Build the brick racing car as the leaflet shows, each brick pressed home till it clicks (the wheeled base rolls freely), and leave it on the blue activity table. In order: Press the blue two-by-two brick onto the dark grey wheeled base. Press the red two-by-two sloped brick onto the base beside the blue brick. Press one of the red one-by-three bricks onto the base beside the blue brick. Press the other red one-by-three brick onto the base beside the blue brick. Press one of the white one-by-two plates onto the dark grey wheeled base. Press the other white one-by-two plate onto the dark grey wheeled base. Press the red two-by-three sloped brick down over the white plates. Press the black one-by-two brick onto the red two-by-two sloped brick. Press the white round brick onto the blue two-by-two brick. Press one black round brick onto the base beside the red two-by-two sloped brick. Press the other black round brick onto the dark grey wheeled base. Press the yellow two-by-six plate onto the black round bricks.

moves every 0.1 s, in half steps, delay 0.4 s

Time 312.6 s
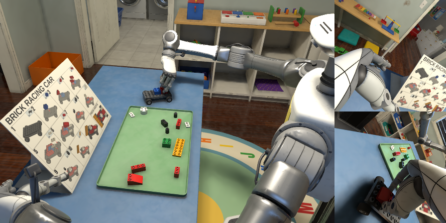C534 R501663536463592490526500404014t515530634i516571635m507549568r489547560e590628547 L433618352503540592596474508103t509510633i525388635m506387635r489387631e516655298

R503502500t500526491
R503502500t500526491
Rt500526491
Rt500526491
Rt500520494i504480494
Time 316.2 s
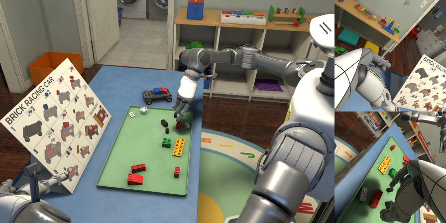C534 R518661480469595507479500402037t513514634i516588635m507547580r489543571e602630552 L433618352503540592596474508103t509510633i525388635m506387635r489387631e516655298

R503524500
hold
hold
hold
Rt501504500i500496500
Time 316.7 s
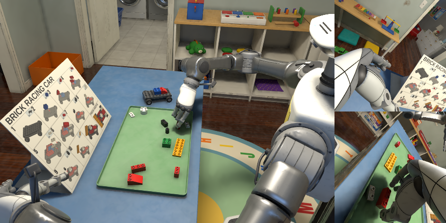C534 R518669479469595506479499402037t513514634i516588635m507547580r489543571e603635551 L433618352503540592596474508103t509510633i525388635m506387635r489387631e516655298

R503502500t501508500i500493500
Rt501510500i500490500
Rt500502500i501498500
Rt500506499i501493499m500500498r500501498
Rt500512498i501488498m500500496r500500497
Rt501514498i501486498r500500497
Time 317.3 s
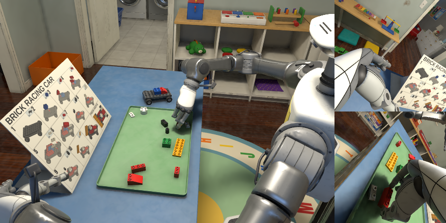C534 R518670479469595506479499402028t514520634i516582635m507547580r489543571e603636551 L433618352503540592596474508103t509510633i525388635m506387635r489387631e516655298

Rt501516497i502484497m500500497r500500497
Rt501516497i502484497m500500497r500500497
Rt501516497m500500497r500500497
Rt501516497m500500497r500501497
R501490502t501516497m500500497r500501497
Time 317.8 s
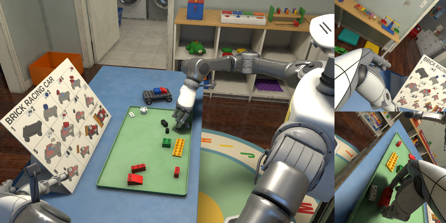C534 R518670479469595506479499402026t514521634i516580635m507547576r489543567e603636551 L433618352503540592596474508103t509510633i525388635m506387635r489387631e516655298

R501470504500502500500t501516497m500500497r500501497
R492458523500514500500t501516497m500500497
R479458555500530500500t501516497m500500497r500501498
R465464588500546500500t501516497m500501498
R458472608501556502500t501516497m500501498r500502499
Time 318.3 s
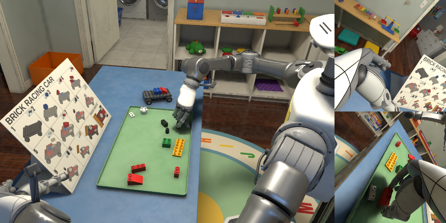C534 R518667480469595506478499402026t514522634i517580635m507547571r489545563e603634551 L432618352503540592596474508103t509510633i525388635m506387635r489387631e516655298

R453474619501562502500t501516497m500501499
R452476620501562502500t501516497
R452478620501562502500t501516497
R452478620501564502500t501516497
R454480616501562502500t501516497
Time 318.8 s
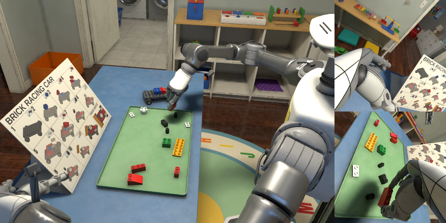C534 R509658503475595518441500419026t514522634i517580635m507548568r489547560e608624555 L433618352503540592596474508103t509510633i525388635m506387635r489387631e516655298

R456484609502558503500t501516497
R466498585502544503500t501516497
R481520551503526500500t502516497
R492526523503512500500
R500518507
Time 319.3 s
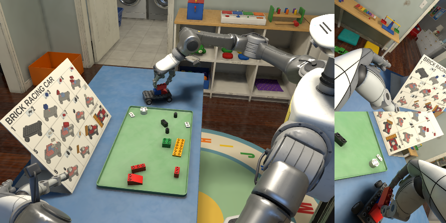C534 R496652536489595529406499466026t514522634i517580635m507548568r489547560e606617555 L432618352503540592596474508103t509510633i525388635m506387635r489387631e516655298

hold
hold
hold
R502510499501502502500
R503518498
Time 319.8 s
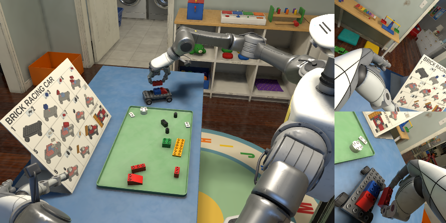C534 R494656541491595530403499474026t514522634i517580635m507548568r489547560e605617555 L433618352503540592596474508103t509510633i525388635m506387635r489387631e516655298

R503522498500502500500
R503520498
R503518498
R503516498
R503512498
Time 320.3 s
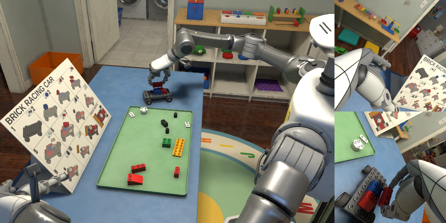C534 R494659540491595531403499475026t514522634i517580635m507548568r489547560e605618555 L433618352503540592596474508103t509510633i525388635m506387635r489387631e516655298

R502510499
hold
R503504500
hold
hold
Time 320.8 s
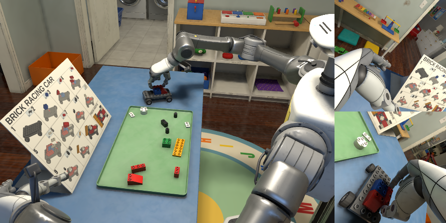C534 R494662540491595531403499475026t514522634i517580635m507548568r489547560e605620555 L433618352503540592596474508103t509510633i525388635m506387635r489387631e516655298

hold
Rt503519496i502482496
R503506500t503524494i502477494
R503510500t503525494i502476494
R502512499t503525494
R502514499t503525494
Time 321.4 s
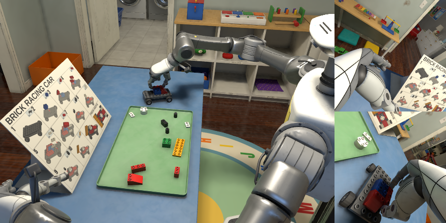C534 R494662540491595531403499475026t514522634i517580635m507548568r489547560e605620555 L433618352503540592596474508103t509510633i525388635m506387635r489387631e516655298

R504516499t503525494i504476494
R504514499t503525494
Rt503525494
R503506500t503525494
R503500500t503525494
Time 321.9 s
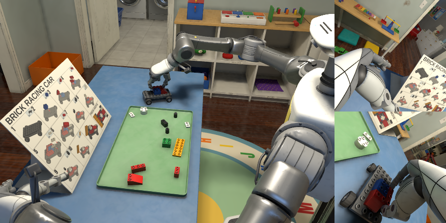C534 R494663540491595531403499475026t514522634i515580635m507548568r489547560e605621554 L433618352503540592596474508103t509510633i525388635m506387635r489387631e516655298

Rt502525494
Rt503525494
Rt503525494
Rt503525494
Rt503525494
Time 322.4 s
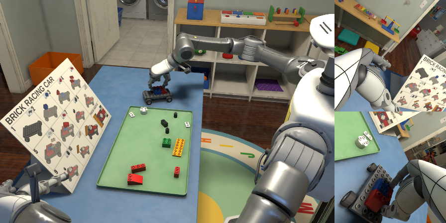C534 R494663540491595531403499475026t514522634i516580635m507548568r489547560e605621554 L432618352503540592596474508103t509510633i525388635m506387635r489387631e516655298

Rt502519496i502482496
Rt501506499i501494499
Rt500499500i500501500
hold
Rt500499500
Ri500501500
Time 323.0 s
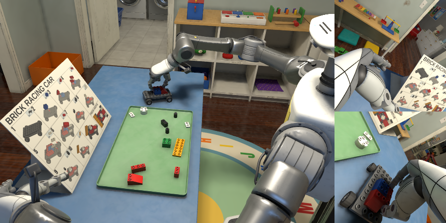C534 R494663540491595531403499475026t514522634i516580635m507548568r489547560e605621554 L433618352503540592596474508103t509510633i525388635m506387635r489387631e516655298

Rt500498500i500503500
Rt499494500i500506500m500499504r500499503
R501500502t499495500m500498507r500499505
Ri500502500m500498508r500499506
R503496500m500500507r500499506
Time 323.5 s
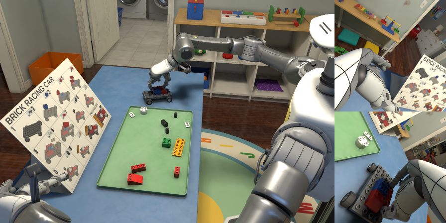C534 R494663540491595531403499475030t513519634i516583635m507548568r489547560e605621554 L433618352503540592596474508103t509510633i525388635m506387635r489387631e516655298

R503478498502498503500m500501505r500499505
R504458492504494509500t500502500i500498500m500501504r500498504
R503452460515478527500t501506500i500495500
R503460423522460543500t501509500i500492500
R502484392522448546500t501509500i500490500r500500501e534542505
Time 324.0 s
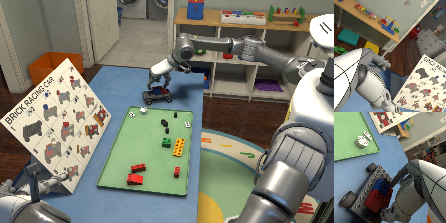C534 R494662540491595531403499475036t513514634i516587635m507546577r489545568e605620555 L432618352503540592596474508103t509510633i525388635m506387635r489387631e516655298

R499504377515444541500t501508500i500489500e514562495
R495514372508444531500t501507500i500495500
R492516372504444522500t500502500i500496500
R491514373502446516500t500502500
R491512373500446510500i500497500r500500499e448526476
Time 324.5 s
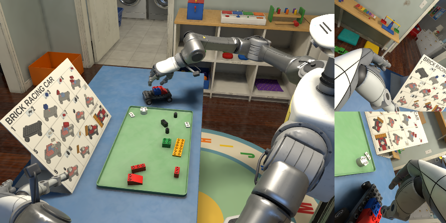C534 R492653519450580534422477442020t514525634i516576635m507547580r489544571e612626556 L433618352503540592596474508103t509510633i525388635m506387635r489387631e516655298

R489510374500448503500t500506499i501493499m500500498r500500498
R486510373500450500500t500501500i500499500m499500500r500499500
R485512372501452494500r500500501
R485508372503452490500m500500501
R486506369506454488500
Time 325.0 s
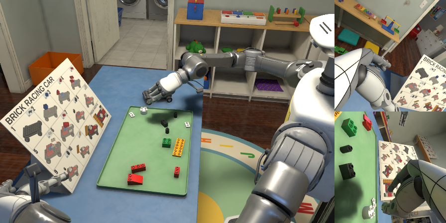C534 R488655485431572507461471413013t515529634i517570635m507547580r489544571e602635551 L433618352503540592596474508103t509510633i525388635m506387635r489387631e516655298

R487508371511454484500e393484425
R485506372514456482500e387466414
R485504372519458481500
R486506376523462481500
R487504388526468481500
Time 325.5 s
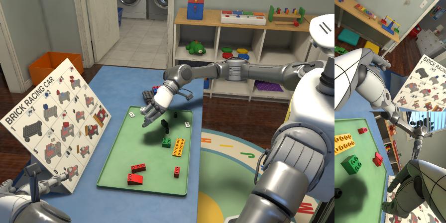C534 R484658453438577484495476403013t515529634i517571635m507547580r489544572e577639535 L432618352503540592596474508103t509510633i525388635m506387635r489387631e516655298

R490502413525478484500
R495502439523486488500
R499500468514494492500
hold
R503500500500500500500
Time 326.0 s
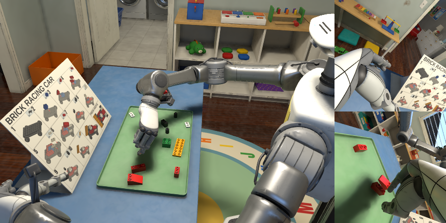C534 R481660421460590482527493404014t515529634i517571635m507547580r489544572e551626508 L432618352503540592596474508103t509510633i525388635m506387635r489387631e516655298

hold
R503504500
R507516502
R509530506501498502500
R508538504
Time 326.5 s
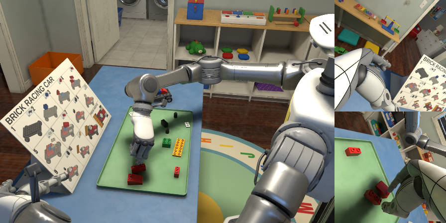C534 R480660416465593488531500405014t515529634i517571635m507547580r489544572e548622502 L433618352503540592596474508103t509510633i525388635m506387635r489387631e516655298

R504538502
R503530500
R503522500
R503512500
hold
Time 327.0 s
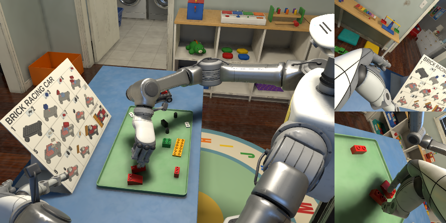C534 R481667416465593489532500405014t515529634i517571635m507547580r489544572e549626502 L433618352503540592596474508103t509510633i525388635m506387635r489387631e516655298

hold
Rt501504500i500497500
Rt501505500i500495500
Ri500495500
Rt500504500i500495500
Rt500503500i500495500
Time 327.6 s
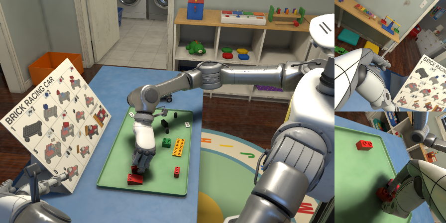C534 R481670416465593489532500405011t515531634i517570636m507547580r489544572e549628502 L433618352503540592596474508103t509510633i525388635m506387635r489387631e516655298

Rt501503500i501495500
Rt500501500i500497499
Rt500506498i501494497m500500499r500500498
Rt501510497i502490496m500500496r500500497
Rt501512496r500500497
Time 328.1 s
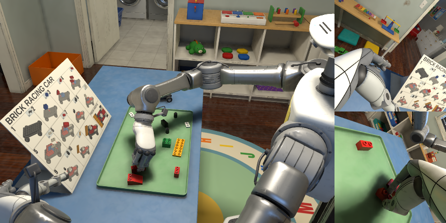C534 R481670416465593489532500405004t516535634i517564636m507547580r489544572e549628502 L433618352503540592596474508103t509510633i525388635m506387635r489387631e516655298

Rt501511497i502490497m500500497r500500497
Rt501510497i501490497m500500497r500500497
Rt501510497m500500497r500500497
Rt501510497m500500497r500500497
Rt501510497m500500497r500501497
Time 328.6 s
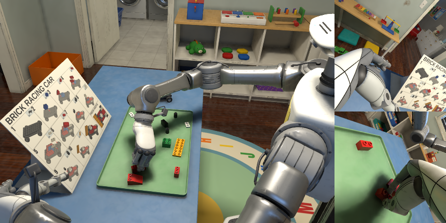C534 R481670416465593489532500405003t516536634i518563635m507547576r489544568e549628502 L433618352503540592596474508103t509510633i525388635m506387635r489387631e516655298

R503494500498502501500
R502482499498504501500t501510497m500500497r500501497
R502486499500506500500
R502508499t501510497m500500497r500501498
R503522500t501505499i501495499m500500499r500501500
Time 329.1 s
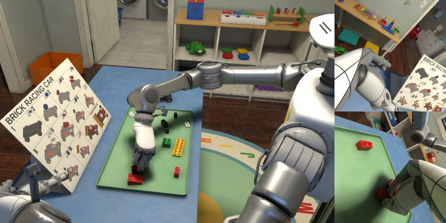C534 R481669416465593488531500405003t516536634i517563635m507548572r489544563e549628503 L432618352503540592596474508103t509510633i525388635m506387635r489387631e516655298

Rt500499500i500499500m500500501r500500501
R503504500i500501500m500500502
Rr500499501
Rt500499500i500501500
Ri500501500
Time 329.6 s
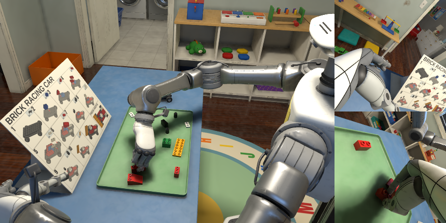C534 R481670416465593489529500404004t516535634i517564636m507548569r489546562e549628503 L432618352503540592596474508103t509510633i525388635m506387635r489387631e516655298

Rt499495500i499505500m500500501r500500501
Ri499506500m500499504r500499504
Rm500498504r500499506
Rt500499500m500498504r500499506
Ri500501500m500499504r500500504
Rr500500503
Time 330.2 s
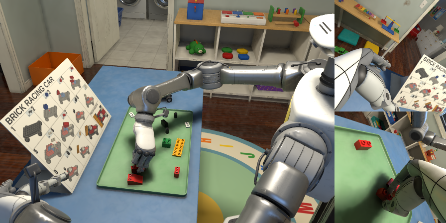C534 R481670416465593489529500404012t515530634i516570636m507547574r489544565e549628503 L433618352503540592596474508103t509510633i525388635m506387635r489387631e516655298

hold
Rm499501502
hold
hold
R503486500m500501501
R503468500
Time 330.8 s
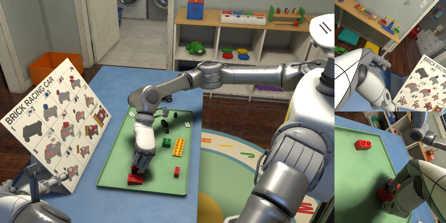C534 R481670416465593489529500404013t515529634i516572636m507546579r489543571e549628503 L433618352503540592596474508103t509510633i525388635m506387635r489387631e516655298

R503452500
R503444500
R503438500
R503432500
R501430502
R503434500
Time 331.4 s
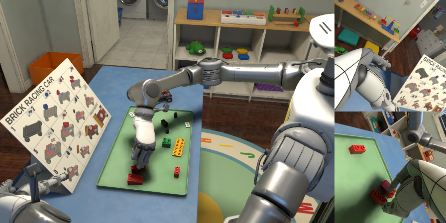C534 R481659416465593489529500404014t515529634i516572636m507547580r489543571e549623503 L433618352503540592596474508103t509510633i525388635m506387635r489387631e516655298

R503442500
R503452500
R503472500
hold
hold
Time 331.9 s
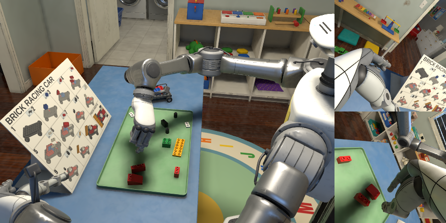C534 R481644416464593489529500404014t515529634i516572636m507547580r489543571e547612503 L433618352503540592596474508103t509510633i525388635m506387635r489387631e516655298

hold
R503500500
R502494493497500502500
R506486481490500503500
R509474468481500504500e500498500 Le497496500
R511462457474500505500e502490503
R512450449468502504500e500488503
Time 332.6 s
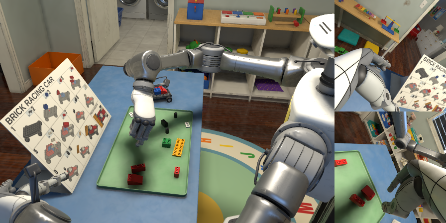C534 R481640416465593489529500404014t515529634i516572636m507547580r489543571e547610503 L432618352503540592596474508103t509510633i525388635m506387635r489387631e516655298

R513438443461506501500e502490503
R513428443454510502500e503488508 Le496496501
R511418445450514500500e504488509 Le497496500
R504416452448518494500e506488511
R494416462447526489500e506490511
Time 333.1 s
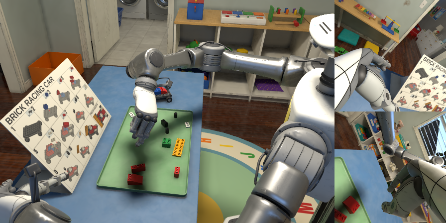C534 R483630404462588470528480406013t515529634i516572636m507547580r489543571e548608504 L433618352503540592596474508103t509510633i525388635m506387635r489387631e516654298

R481424474448534484500e507486512
R472438489452540478500e507488512
R464460499463546477500e505482506
R465480496477550482500e500478497
R475496483494548492500e493462478
